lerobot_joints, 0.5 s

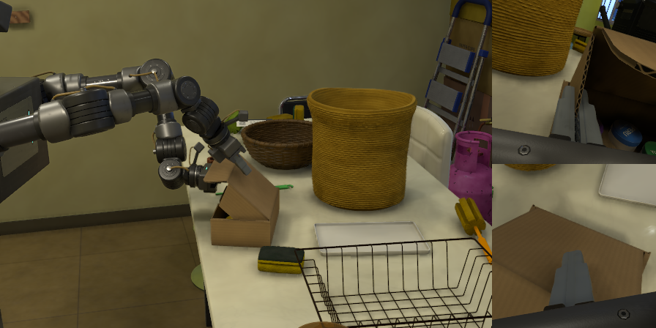R joints 106 1 -103 53 -54 9 -67, 753 20 182, 48 35 -80, 59 -80 0, 0. L joints 102 13 -145 98 6 -81 -41, 725 152 105, 100 3 -4, 3 -100 3, 2. Torso joints 719. Base. Camera 1005 -1643 800, -14 93 -34, 99 14 -2
{"right_j1.pos": 105.8, "right_j2.pos": 0.6, "right_j3.pos": -103.4, "right_j4.pos": 52.6, "right_j5.pos": -53.7, "right_j6.pos": 8.6, "right_j7.pos": -66.9, "right_grip.pos": 0, "left_j1.pos": 101.5, "left_j2.pos": 12.8, "left_j3.pos": -145.5, "left_j4.pos": 98.3, "left_j5.pos": 6.4, "left_j6.pos": -80.7, "left_j7.pos": -40.7, "left_grip.pos": 2, "t1.pos": 719.1, "forward.pos": 0.0, "left.pos": 0.0, "turn_left.pos": 0.0}

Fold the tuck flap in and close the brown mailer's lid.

{"right_j1.pos": 104.3, "right_j2.pos": -8.4, "right_j3.pos": -114.5, "right_j4.pos": 35.2, "right_j5.pos": -53.4, "right_j6.pos": 23.6, "right_j7.pos": -70.9, "right_grip.pos": 0, "left_j1.pos": 100.9, "left_j2.pos": 13.5, "left_j3.pos": -144.4, "left_j4.pos": 98.2, "left_j5.pos": 5.7, "left_j6.pos": -80.0, "left_j7.pos": -41.3, "left_grip.pos": 0, "t1.pos": 720.3, "forward.pos": 0.1, "left.pos": 0.0, "turn_left.pos": 0.0}
